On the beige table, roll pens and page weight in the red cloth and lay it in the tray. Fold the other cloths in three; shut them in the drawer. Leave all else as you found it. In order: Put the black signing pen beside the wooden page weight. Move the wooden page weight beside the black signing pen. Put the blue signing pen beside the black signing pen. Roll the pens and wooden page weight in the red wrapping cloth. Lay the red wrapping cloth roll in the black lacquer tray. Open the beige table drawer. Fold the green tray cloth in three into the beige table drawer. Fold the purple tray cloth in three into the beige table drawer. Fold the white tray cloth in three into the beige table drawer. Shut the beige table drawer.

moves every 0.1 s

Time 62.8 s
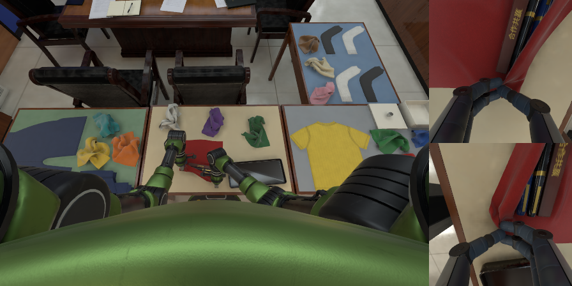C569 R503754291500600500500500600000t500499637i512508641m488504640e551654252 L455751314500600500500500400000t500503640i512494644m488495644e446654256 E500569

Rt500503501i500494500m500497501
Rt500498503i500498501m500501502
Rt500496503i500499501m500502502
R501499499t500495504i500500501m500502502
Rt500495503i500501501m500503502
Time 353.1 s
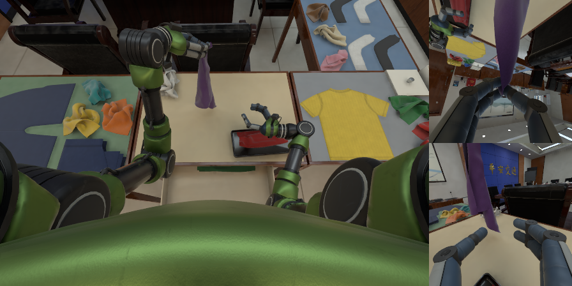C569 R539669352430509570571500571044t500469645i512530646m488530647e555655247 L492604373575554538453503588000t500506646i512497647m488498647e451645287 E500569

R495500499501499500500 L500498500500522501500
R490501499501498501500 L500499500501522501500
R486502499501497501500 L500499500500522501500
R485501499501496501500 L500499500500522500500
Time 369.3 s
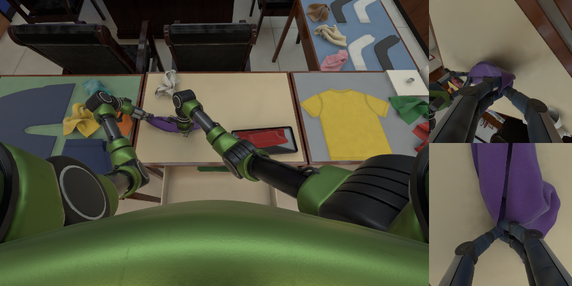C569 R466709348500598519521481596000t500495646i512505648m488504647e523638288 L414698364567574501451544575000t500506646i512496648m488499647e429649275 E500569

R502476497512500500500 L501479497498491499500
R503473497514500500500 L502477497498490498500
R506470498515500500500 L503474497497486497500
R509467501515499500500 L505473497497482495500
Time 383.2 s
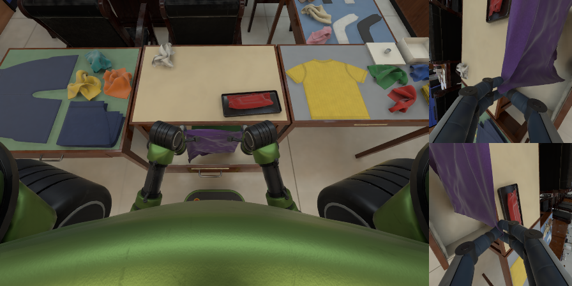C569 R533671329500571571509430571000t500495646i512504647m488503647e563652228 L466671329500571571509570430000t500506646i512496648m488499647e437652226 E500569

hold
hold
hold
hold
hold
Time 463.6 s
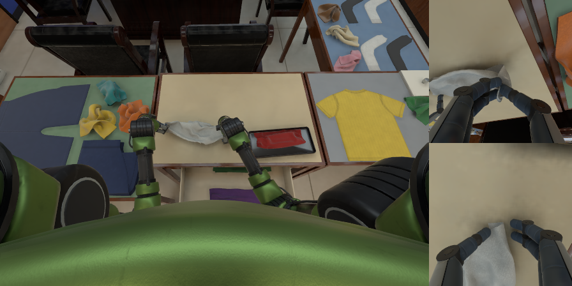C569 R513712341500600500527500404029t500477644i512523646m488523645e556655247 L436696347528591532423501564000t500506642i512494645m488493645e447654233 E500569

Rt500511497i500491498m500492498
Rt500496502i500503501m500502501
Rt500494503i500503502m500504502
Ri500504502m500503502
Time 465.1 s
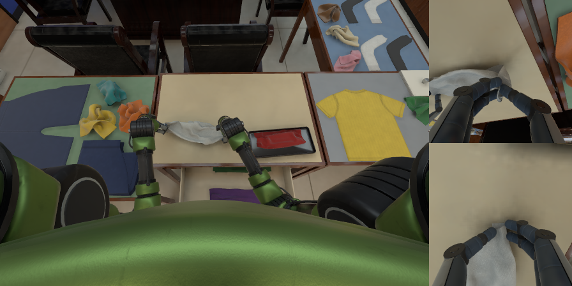C569 R513712341500600500527500404011t500487643i512514645m488515645e556655247 L436696347528591532423501564000t500506642i512494645m488493645e447654233 E500569

hold
Rt500506498i500494499m500495499
Rt500504499m500496499
Ri500497500m500497500
Rt500504499i500496499m500496499
hold
Rm500496499
Ri500496499
Rt500505499
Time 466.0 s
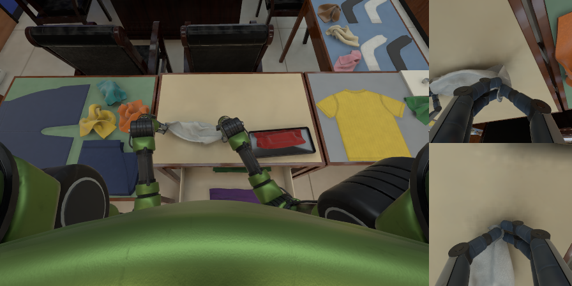C569 R513712341500600500527500404000t500493642i512509645m488510644e556655247 L436696347528591532423501564000t500506642i512494645m488493645e447654233 E500569

Rm500495499
Ri500495498
Rt500506498i500494498m500494498
hold
Ri500493498m500494498
hold
Rm500493498
Rt500507497
Ri500493497
hold
R500497499 L500497499
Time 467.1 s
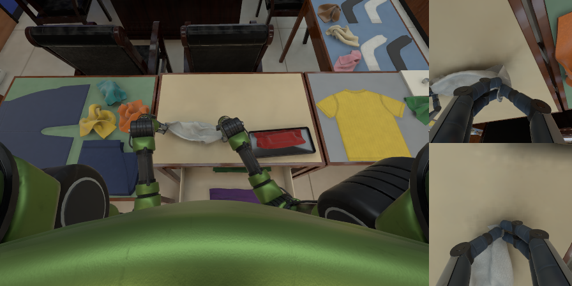C569 R513712341500600500527500404000t500494643i512508645m488509645e556655247 L436696347528591532423501564000t500506642i512494645m488493645e447654233 E500569

R500494499 L499495500
R500491499 L498494500
R500489500 L498493500
R500483501501501500500t500506498i500496499m500494498 L497489500
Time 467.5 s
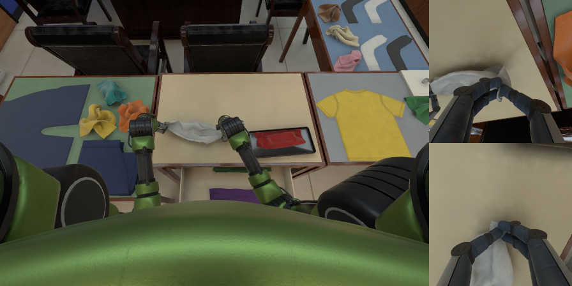C569 R513710341500600500527500404000t500495642i512504644m488508645e556655247 L436694347528591532423501564000t500506642i512494645m488493645e447654234 E500569

R498477502502502500500 L495485500
R497473503503503500500 L494481501
R496472503503503500500t500506497i500496498m500493497 L493480501
R496471503503503500500t500507497i500495498 L493478502
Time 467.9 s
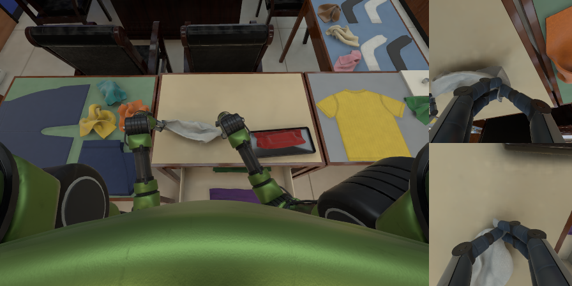C569 R512702342500600502524502403000t500496643i512504644m488508645e555655247 L434689348528591532423501564000t500506642i512494645m488493645e447654235 E500569

R496470504503503500500 L492478501
R496468504503504500500 L492476502
R495466505503504501500m500492497 L492475501500500499500
R495465506503504501500 L491473502
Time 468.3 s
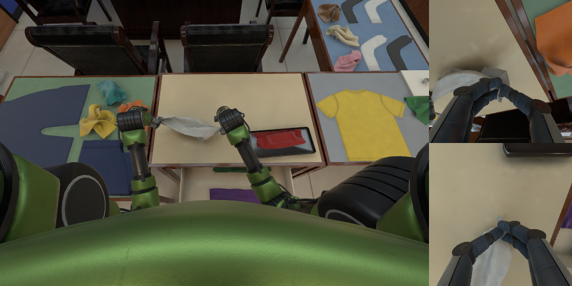C569 R511692344500600506520506402000t500496643i512504644m488508645e554655249 L431682349528591532423501564000t500506642i512494645m488493645e447654238 E500569

R494464506502504501500 L490472502
R493463506502505500500 L490471503
R493463506502505500500 L490471503501500499500
R493463507503505500500 L490471502
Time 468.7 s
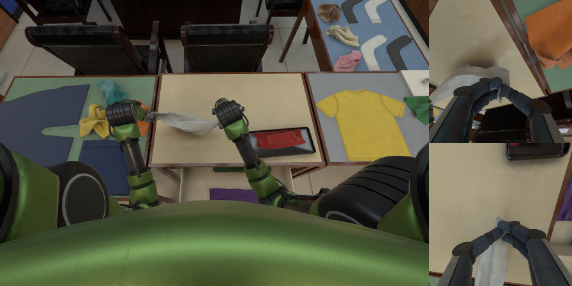C569 R509680346500600509515509402000t500496643i512504644m488508645e552654253 L428673350529590532423502564000t500506642i512494645m488493645e446655243 E500569

R494463506503505500500 L490471502
R494463506503504501500 L491471502501501499500
R494463506502504501500 L491471502
R494463507502504501500 L491471502501500499500
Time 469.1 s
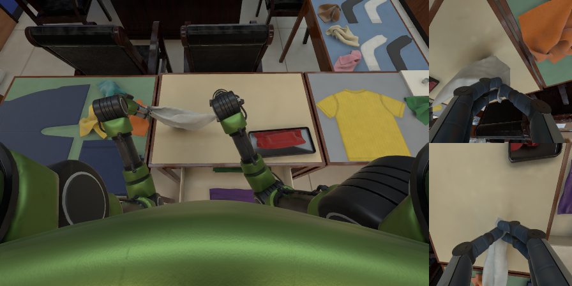C569 R506668349499599512510512401000t500496643i512504644m488508645e548654259 L425663351530589533423502564000t500506642i512494645m488493645e444655249 E500569

R494462507502505500500 L490471502
R493463506503505500500 L490471503501500500500
R493463506503505500500 L490471503501500499500
R493463506503504501500 L490470502
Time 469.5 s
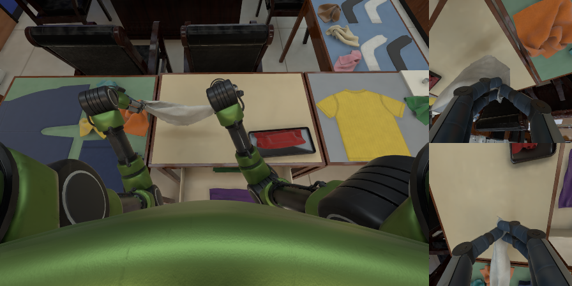C569 R504656351500599515505515401000t500496643i512504644m488508645e544652265 L421654352531589534423502564000t500506642i512494645m488493645e442654255 E500569

R494465506502504501500 L491472502501500499500
R496474504502503500500 L494480501
R498485501501502500500
hold
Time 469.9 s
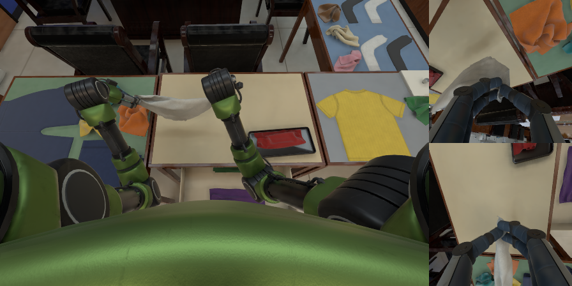C569 R503647353500599517501517401000t500496643i512504644m488508645e539650271 L419647353532588535423502564000t500506642i512494645m488493645e440653261 E500569

R501498499
hold
hold
L501499499
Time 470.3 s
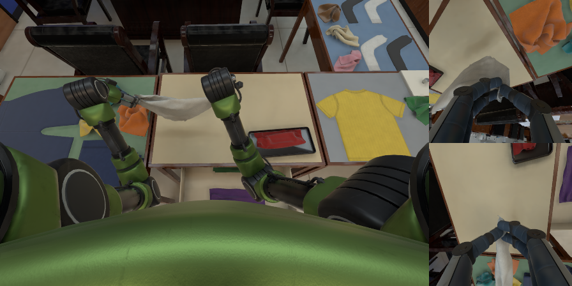C569 R502646353500599517501517401000t500496643i512504644m488508645e539650271 L419647353531588535423502564000t500506642i512494645m488493645e439653261 E500569

hold
hold
hold
L502499499
hold
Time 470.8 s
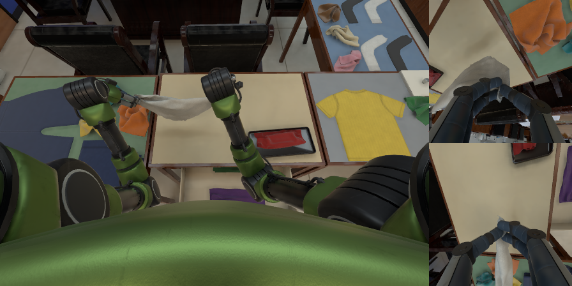C569 R502646353500599517501517401000t500496643i512504644m488508645e539650271 L419647353532588535423502564000t500506642i512494645m488493645e439653261 E500569

hold
hold
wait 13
B498499500
B491495500
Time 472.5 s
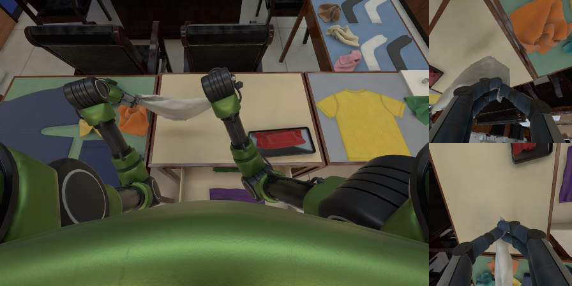C569 R503647353500599517501517401000t500496643i512504644m488508646e539650271 L419647352532588535423502564000t500506642i512494645m488493645e440653261 E500569

L501498498 B481488500
B470482500
R504497494 B461477500
B453472500
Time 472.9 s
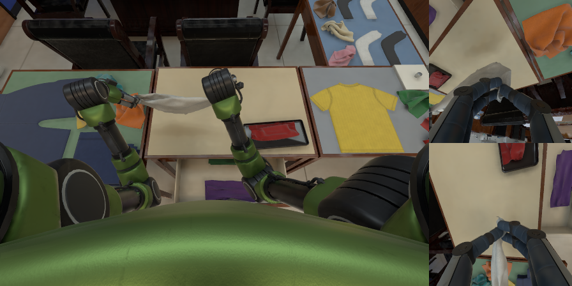C569 R503646352500599517501517401000t500496643i512504644m488508646e538650272 L420647352532588535423502564000t500506642i512494645m488493645e439653262 E500569

B448469500
B445467500
B445467500
B446468500
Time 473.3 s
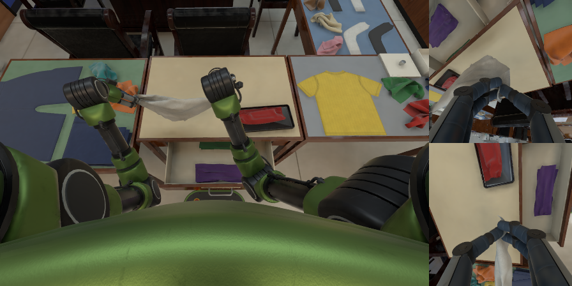C569 R502646353500599517501517401000t500496643i512504644m488508646e537650274 L419646353531588535423502564000t500506642i512494645m488493645e437653264 E500569

B450470500
B456474500
B464478500
B473484500
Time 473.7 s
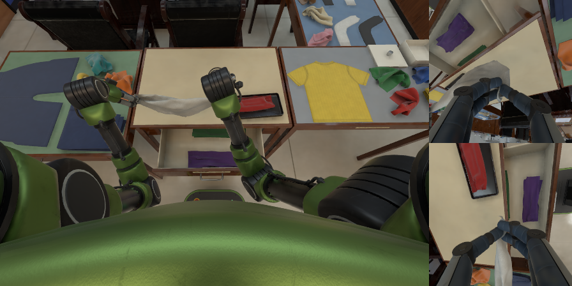C569 R502646354500598517501517402000t500496643i512504644m488508646e537650274 L419646353531588535423502564000t500506642i512494645m488493645e438653264 E500569

B483490500
hold
hold
B500500500
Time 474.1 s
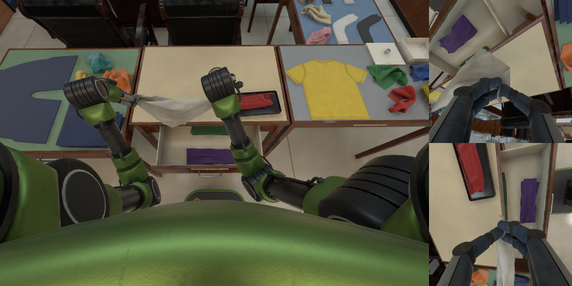C569 R502646353500599517501517401000t500496643i512504644m488508646e539650271 L419647353531588535423502564000t500506642i512494645m488493645e439653261 E500569

hold
hold
hold
hold
